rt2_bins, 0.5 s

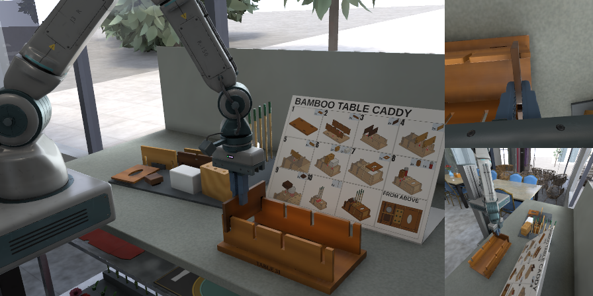R 381 -299 911, 0 0 -100, -2 100 0, 7. Base. Camera -325 -913 1345, 69 65 -32, 66 -75 -7

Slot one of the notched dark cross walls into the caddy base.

0 128 128 101 128 128 128 241 128 128 128
